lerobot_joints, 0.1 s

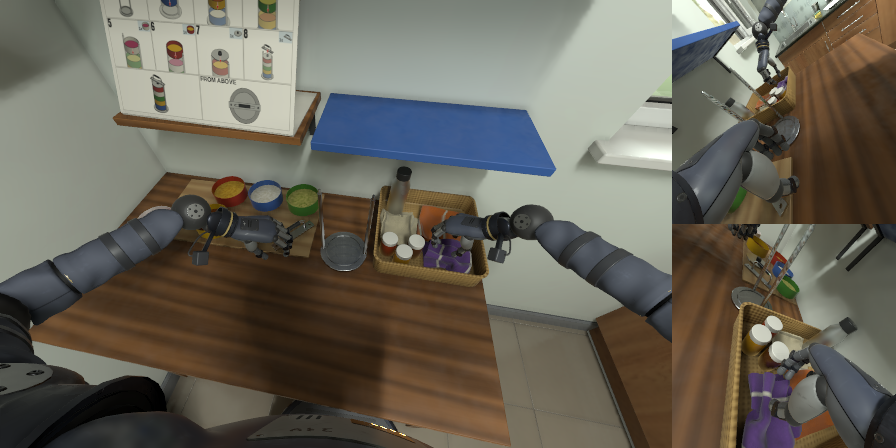R joints 51 52 -70 84 92 -42 -39, 556 -235 87, 2 3 -100, 54 84 4, 38, tips 15 21 125, 23 73 126, 7 73 126, -10 40 66, -21 39 59. L joints 25 59 -44 102 98 -51 -58, 458 218 113, 6 -17 -98, -29 94 -18, 40, tips 15 -20 125, 21 -75 125, 4 -75 125, -13 -75 122, -28 -77 109. Torso joints 793. Base. Head 8 52. Camera 124 10 697, 61 9 -79, 14 -99 0
{"right_j1.pos": 50.9, "right_j2.pos": 52.2, "right_j3.pos": -70.5, "right_j4.pos": 84.5, "right_j5.pos": 92.3, "right_j6.pos": -42.3, "right_j7.pos": -39.5, "right_grip.pos": 39, "right_thumb_x.pos": 15.1, "right_thumb_y.pos": 20.6, "right_thumb_z.pos": 124.5, "right_index_x.pos": 23.5, "right_index_y.pos": 73.2, "right_index_z.pos": 126.0, "right_middle_x.pos": 6.5, "right_middle_y.pos": 73.3, "right_middle_z.pos": 125.5, "right_ring_x.pos": -9.8, "right_ring_y.pos": 39.9, "right_ring_z.pos": 66.2, "right_little_x.pos": -20.9, "right_little_y.pos": 39.3, "right_little_z.pos": 59.3, "left_j1.pos": 25.4, "left_j2.pos": 58.9, "left_j3.pos": -43.6, "left_j4.pos": 101.7, "left_j5.pos": 98.1, "left_j6.pos": -50.5, "left_j7.pos": -57.5, "left_grip.pos": 42, "left_thumb_x.pos": 14.6, "left_thumb_y.pos": -19.6, "left_thumb_z.pos": 124.6, "left_index_x.pos": 21.4, "left_index_y.pos": -74.6, "left_index_z.pos": 125.2, "left_middle_x.pos": 4.2, "left_middle_y.pos": -74.8, "left_middle_z.pos": 124.9, "left_ring_x.pos": -12.8, "left_ring_y.pos": -75.0, "left_ring_z.pos": 121.8, "left_little_x.pos": -28.0, "left_little_y.pos": -77.0, "left_little_z.pos": 108.9, "t1.pos": 792.9, "forward.pos": 0.0, "left.pos": 0.0, "turn_left.pos": 0.0, "pan.pos": 8.0, "tilt.pos": 52.0}

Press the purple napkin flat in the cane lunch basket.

{"right_j1.pos": 50.3, "right_j2.pos": 50.7, "right_j3.pos": -68.6, "right_j4.pos": 80.1, "right_j5.pos": 99.1, "right_j6.pos": -47.4, "right_j7.pos": -53.3, "right_grip.pos": 39, "right_thumb_x.pos": 15.3, "right_thumb_y.pos": 20.5, "right_thumb_z.pos": 124.8, "right_index_x.pos": 23.4, "right_index_y.pos": 73.2, "right_index_z.pos": 126.0, "right_middle_x.pos": 6.5, "right_middle_y.pos": 72.9, "right_middle_z.pos": 125.0, "right_ring_x.pos": -9.8, "right_ring_y.pos": 40.0, "right_ring_z.pos": 66.4, "right_little_x.pos": -20.6, "right_little_y.pos": 39.3, "right_little_z.pos": 59.3, "left_j1.pos": 25.4, "left_j2.pos": 58.9, "left_j3.pos": -43.6, "left_j4.pos": 101.7, "left_j5.pos": 98.1, "left_j6.pos": -50.5, "left_j7.pos": -57.5, "left_grip.pos": 42, "left_thumb_x.pos": 14.7, "left_thumb_y.pos": -19.9, "left_thumb_z.pos": 124.6, "left_index_x.pos": 21.3, "left_index_y.pos": -74.6, "left_index_z.pos": 125.2, "left_middle_x.pos": 4.3, "left_middle_y.pos": -74.9, "left_middle_z.pos": 124.9, "left_ring_x.pos": -12.7, "left_ring_y.pos": -75.1, "left_ring_z.pos": 121.8, "left_little_x.pos": -27.9, "left_little_y.pos": -77.2, "left_little_z.pos": 108.9, "t1.pos": 792.9, "forward.pos": 0.0, "left.pos": 0.0, "turn_left.pos": 0.0, "pan.pos": 8.2, "tilt.pos": 52.0}
